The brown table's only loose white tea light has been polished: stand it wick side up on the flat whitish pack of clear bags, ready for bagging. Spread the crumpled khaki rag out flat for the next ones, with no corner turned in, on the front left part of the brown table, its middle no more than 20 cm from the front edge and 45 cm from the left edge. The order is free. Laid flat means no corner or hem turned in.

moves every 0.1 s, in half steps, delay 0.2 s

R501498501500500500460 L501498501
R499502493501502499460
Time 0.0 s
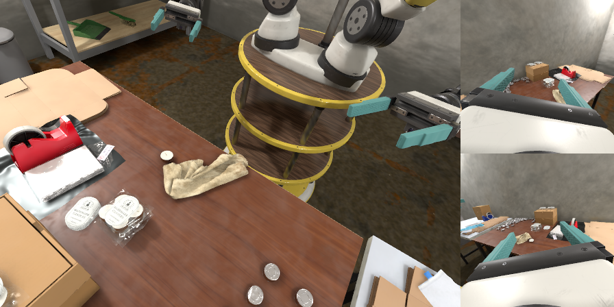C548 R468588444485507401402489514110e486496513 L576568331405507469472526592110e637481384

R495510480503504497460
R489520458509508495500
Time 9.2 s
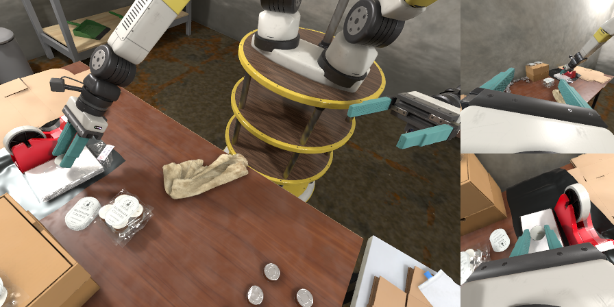C548 R411633346451574454432500573036e502523411 L576568330405507469472526592110e637481384

R499514499e493520495
Re496508498
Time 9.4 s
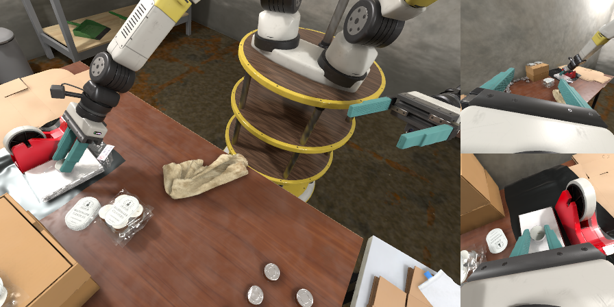C548 R410637345451574454432500573036e501527410 L576568330405507469472526592110e637481384

hold
hold
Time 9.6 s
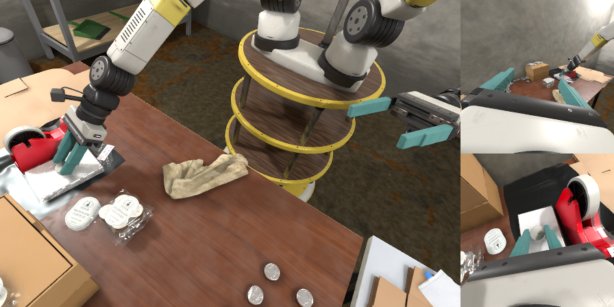C548 R410638344451574454432500573036e501529410 L576568330405507469472526592110e637481384

R501500504
R501500504500500500516
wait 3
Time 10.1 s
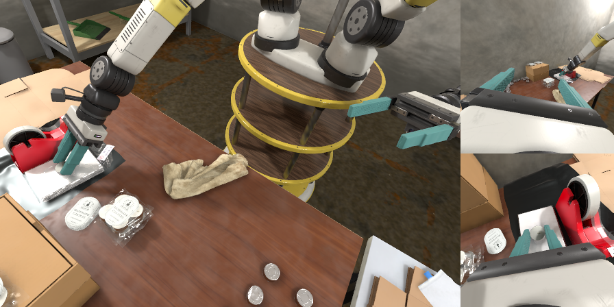C548 R410638344451574454432500573036e501529409 L576568330405507469472526592110e637481384

hold
hold
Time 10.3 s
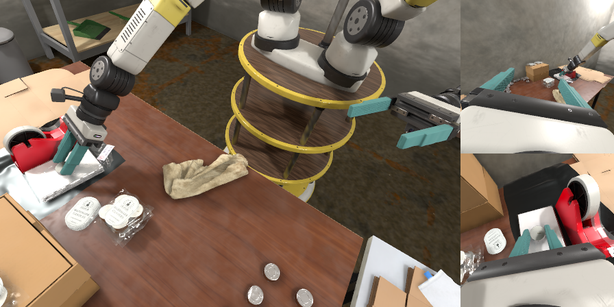C548 R410638344451574454432500573048e501529410 L576568330405507469472526592110e637481384

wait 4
R503498503
hold
hold
hold
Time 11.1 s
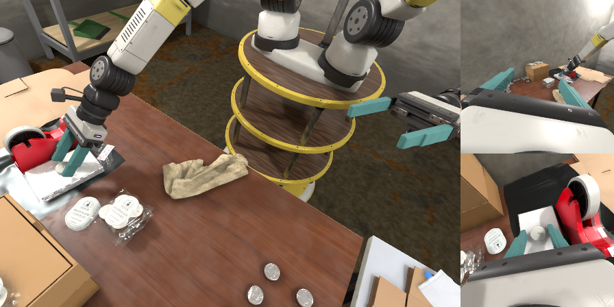C548 R410638344451574454432500573052e501529410 L576568330405507469472526592110e637481384

R507486507
R512470513
R523446520500498500500
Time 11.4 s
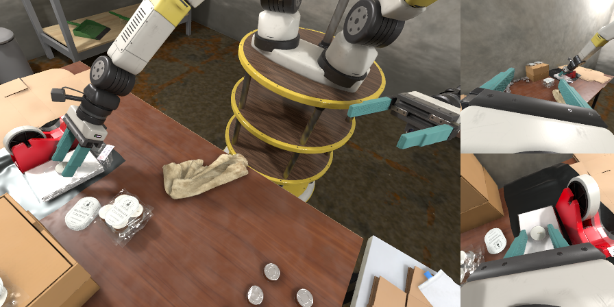C548 R410638344451574454432500573052e501529410 L576568330405507469472526592110e637481384

R538434527500496500494e532436511
R564450529500488500500e552442498
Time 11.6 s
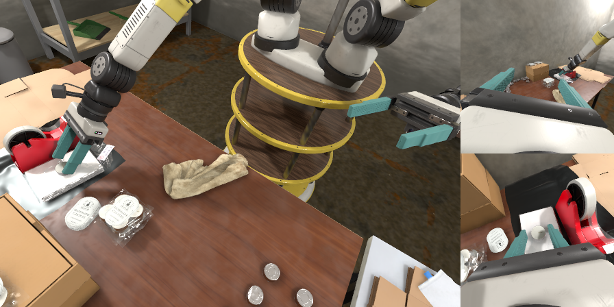C548 R412635345451574454432500573052e502525410 L576568330405507469472526592110e637481384

R585476528501480499500e559458490
R595494524501474499500
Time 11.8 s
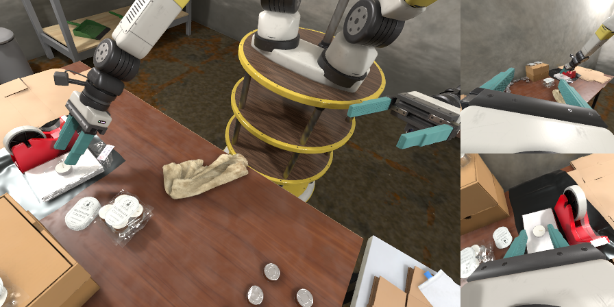C548 R415627348451574453431500572052e507518411 L576568330405507469472526592110e638481384

R599506523500472500500
R599510523499472499500
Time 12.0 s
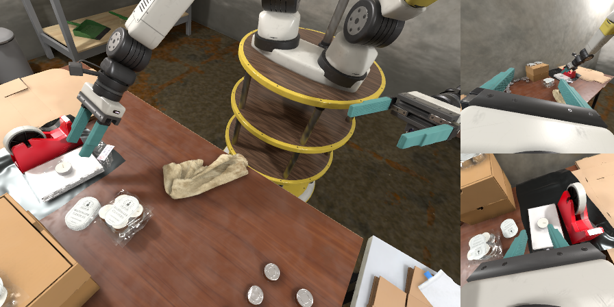C548 R425624351455574450426500567052e514512410 L576568330405507469472526592110e638481384

R599510523499470499500
R599510523500470500500
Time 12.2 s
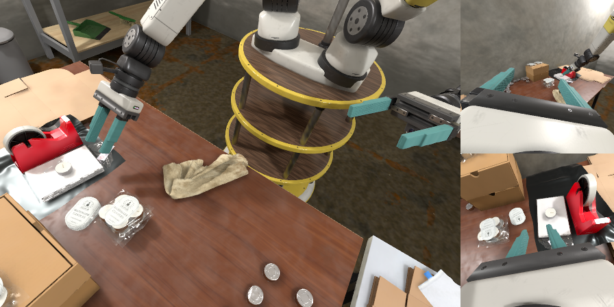C548 R435625353460574446419500559046e520510409 L576568330405507469472526592110e637481384

R599510523501470499500
R599510523501470499500e529490496
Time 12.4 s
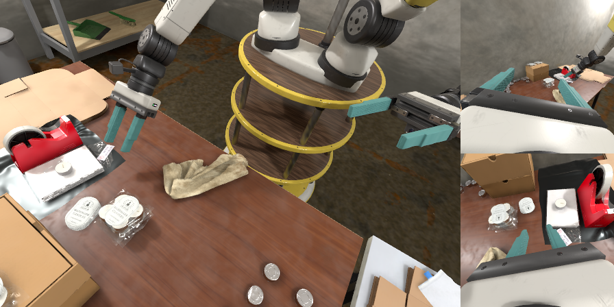C548 R444625355465574442414500552046e524507408 L576568330405507469472526592110e637481384

R599510523500470500500e530494494
R599510523500470500500e526494496
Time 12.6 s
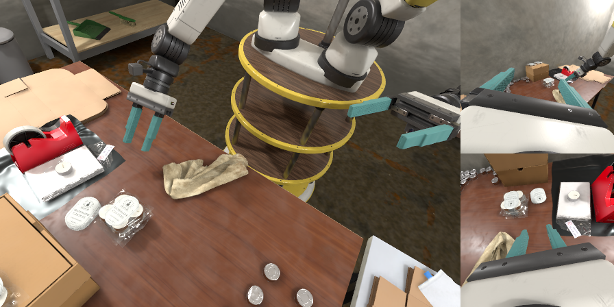C548 R458627358474574438408500539046e527505408 L576568330405507469472526592110e637481384

R598510525500472497500e523494498
R598510525500472497500e521496497
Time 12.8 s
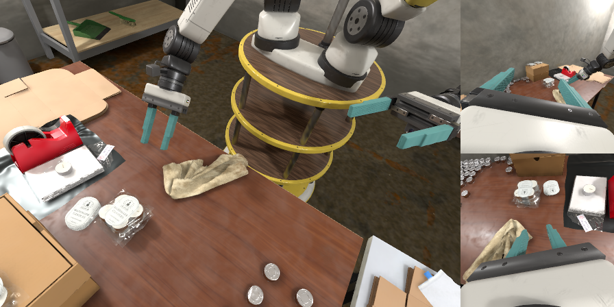C548 R466628360479574436405499531046e531504408 L576568330405507469472526592110e637481384

R591508523499474499500e521498497
R567506517500480500500
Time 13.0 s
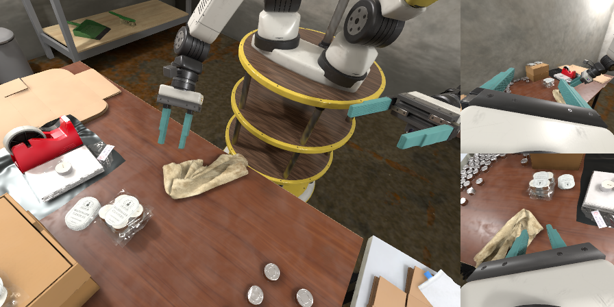C548 R480629363488574434402500518046e534504408 L576568330405507469472526592110e637481384

R540504512500488500500
R519500507499494499500
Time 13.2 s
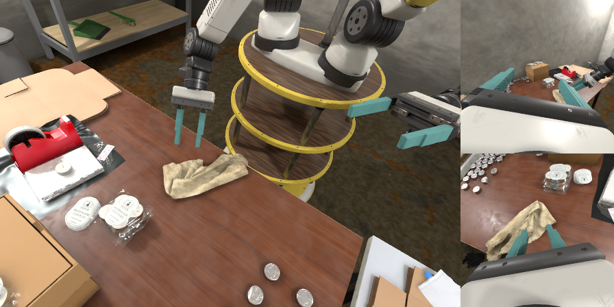C548 R490630365495574433400500508046e537503407 L576568330405507469472526592110e637481384

hold
hold
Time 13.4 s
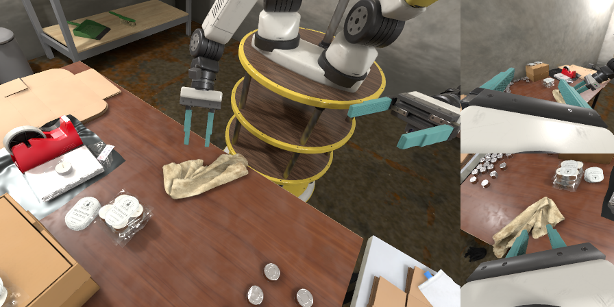C548 R494630366497574433400499503046e539503407 L576568330405507469472526592110e637481384

hold
hold
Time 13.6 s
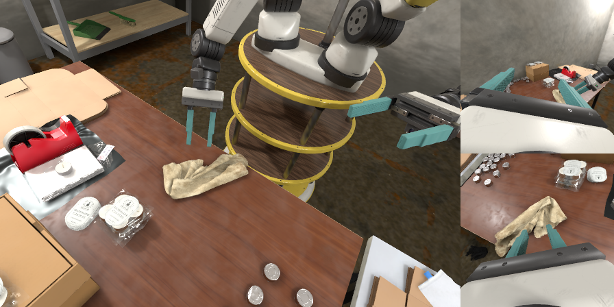C548 R496630367499574433400500502046e539503407 L576568330405507469472526592110e637481384

hold
R497500503
hold
R499498501
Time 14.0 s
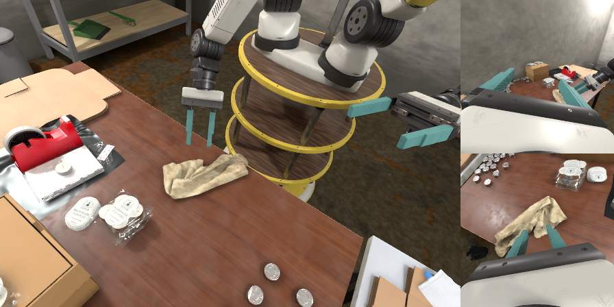C548 R496630367499574433400500502046e538503407 L576568330405507469472526592110e637481384

hold
hold
R500510494500500500472
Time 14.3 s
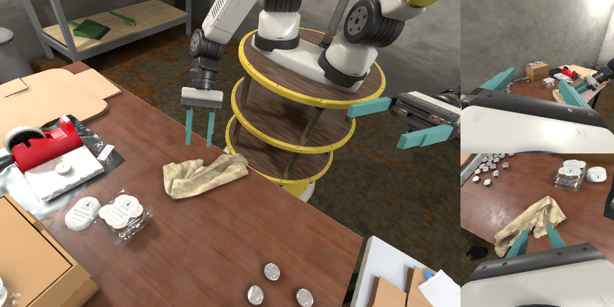C548 R495631367499574433400500502046e538503407 L576568330405507469472526592110e637481384

R502524485
R501532477
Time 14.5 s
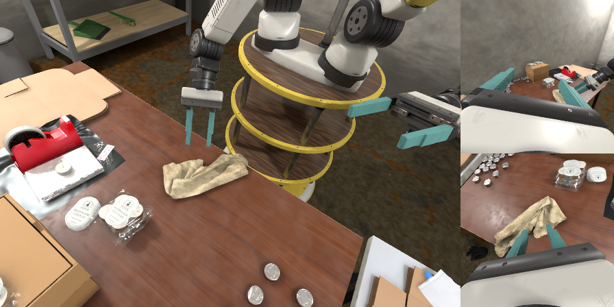C548 R495631366499574433400500502046e538503407 L576568330405507469472526592110e637481384

R501536477
R501534486500500500500
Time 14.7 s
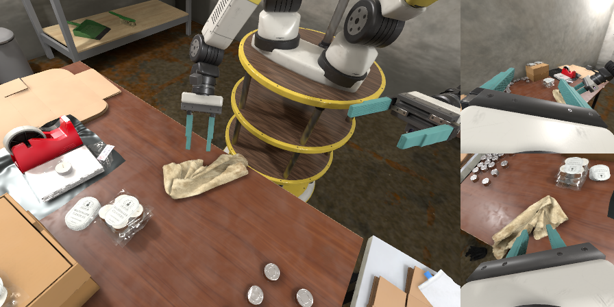C548 R496634364499574433400500502035e538505405 L576568330405507469472526592110e637481384

R502530493
R501526499
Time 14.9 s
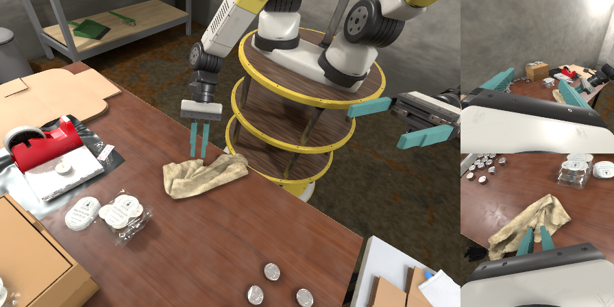C548 R496638361499574433400500502018e538509403 L576568330405507469472526592110e637481384

R500522503e502526485
hold
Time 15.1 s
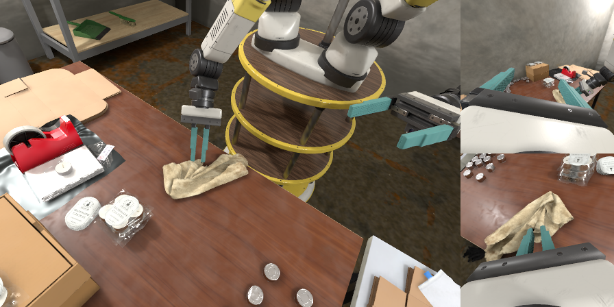C548 R496641361499574433400500502018e537513401 L576568330405507469472526592110e637481384

R500502503
hold
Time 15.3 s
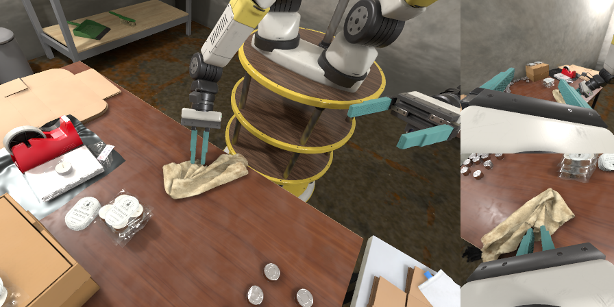C548 R496644361499574433400500502018e537515399 L576568330405507469472526592110e637481384

hold
R499500501
R499502501
hold
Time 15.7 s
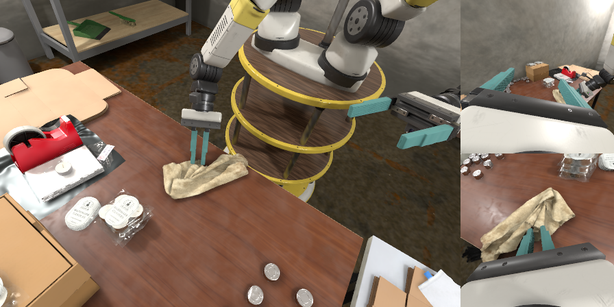C548 R496644361499574433400500502018e538516399 L576568330405507469472526592110e637481384

hold
R500500503500500500491
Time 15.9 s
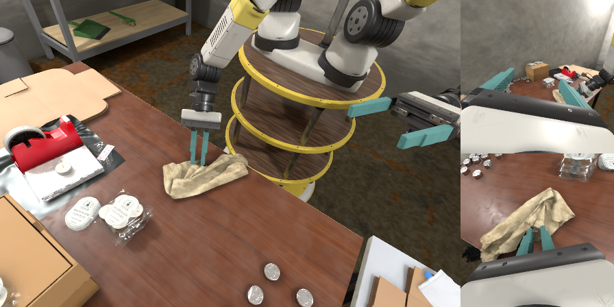C548 R496644361499574433400500502018e537516399 L576568330405507469472526592110e637481384

R500500503500500500491
R500500503500500500491
hold
R500500503500500500492
hold
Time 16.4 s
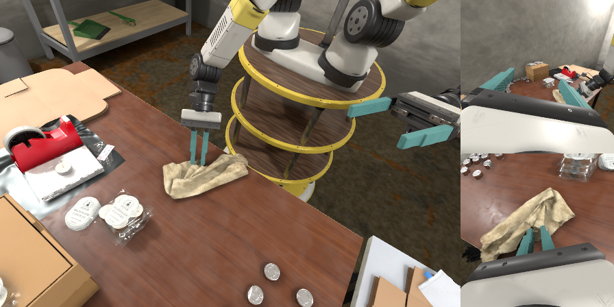C548 R496644361499574433400500502016e537516399 L576568330405507469472526592110e637481384

R500500503500500500495
hold
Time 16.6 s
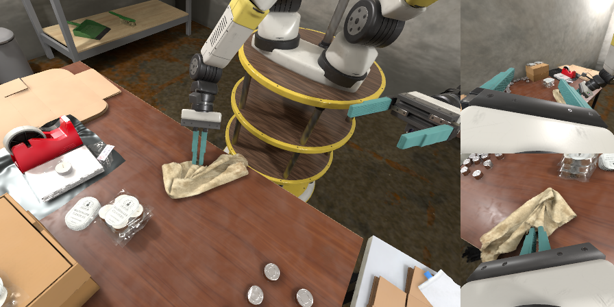C548 R496644361499574433400500502006e537516399 L576568330405507469472526592110e637481384

hold
hold
